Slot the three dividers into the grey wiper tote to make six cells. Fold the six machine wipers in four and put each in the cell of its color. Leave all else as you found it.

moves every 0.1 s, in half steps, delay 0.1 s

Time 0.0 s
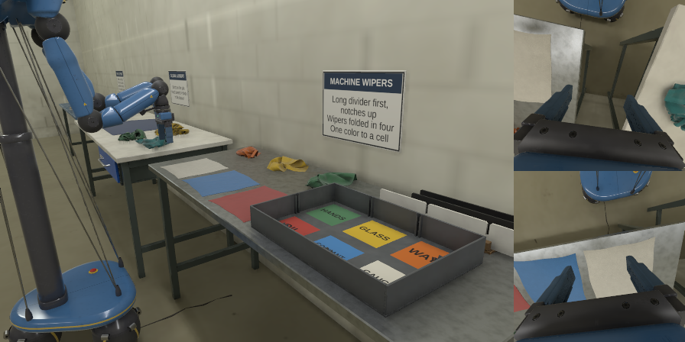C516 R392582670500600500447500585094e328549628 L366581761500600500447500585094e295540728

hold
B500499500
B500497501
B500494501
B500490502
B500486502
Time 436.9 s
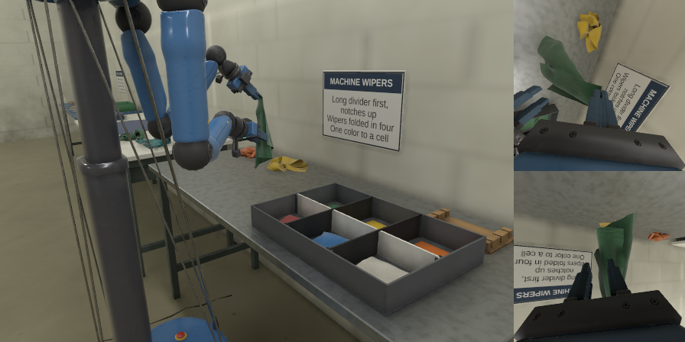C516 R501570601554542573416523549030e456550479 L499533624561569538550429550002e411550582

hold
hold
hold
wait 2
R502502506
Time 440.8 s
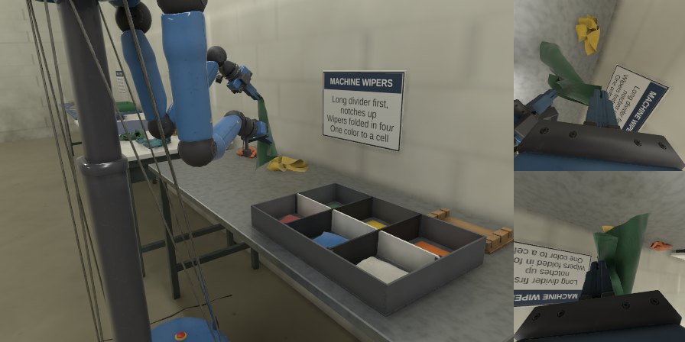C516 R510573606553548570415535540002e458551488 L499534627560569539551429548002e411550582

R521480485476490486500 L498508523505500503500
R521478485476490486500 L498510523505500503500
R521476485476488486500 L498512523505500503500
R521476485476488486500 L496514521505500503500
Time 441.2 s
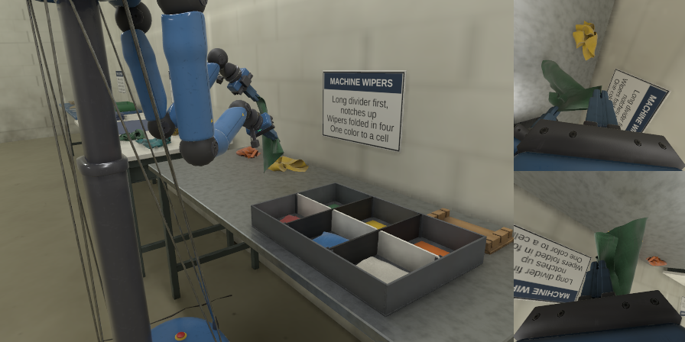C516 R515568603552555565417549525002e459551490 L498536632558569542553428545002e411550583

R521474485476490486500 L498514520505500503500
R520472486476490486500 L500514518505500503500
R518474488476488486500 L500516518505500503500
R520472489476488486500 L501518517505500503500
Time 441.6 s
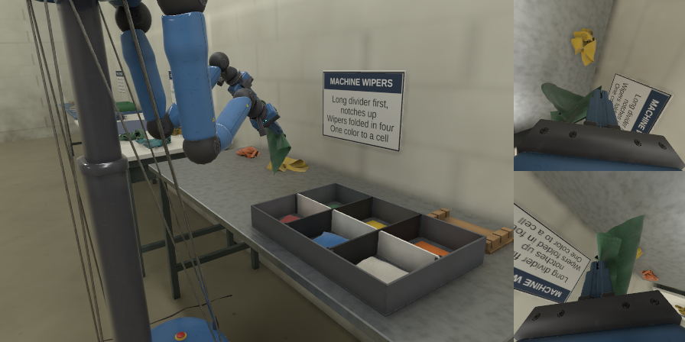C516 R519562600553561559421561508002e460550494 L498540636557569544555428543002e410550583

R519472492476490486500 L501516514505500503500
R519472492476490486500 L501516514505500503500
R516472492475490485500 L501516514505500503500
R516474492475490485500 L503516513505500503500
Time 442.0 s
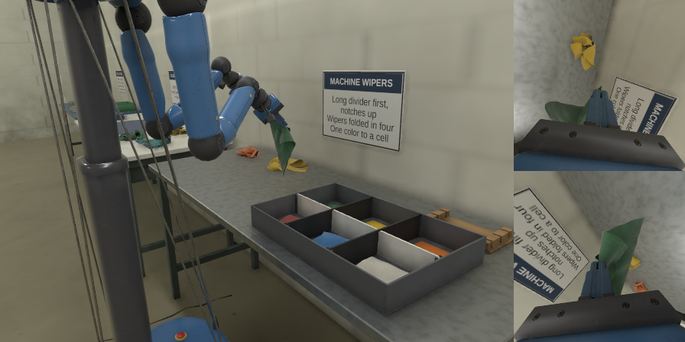C516 R523556598555565552428569489002e463550500 L499544639555569546557428540002e409550582

R516474495476490486500 L502516512505500503500
R516474495476490486500 L502514512507500502500
R515478493477492488500 L502512512505498503500
R512482493481494490500 L500510510505498503500
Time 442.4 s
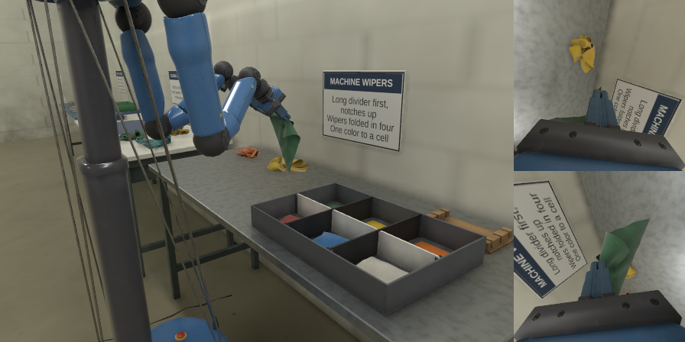C516 R526551598557568546436572473002e465548505 L500547641554569548558428537002e409550582

R511486494485496491500 L500506510505498503500
R509490492489498493500 L498506510
R507496492
hold
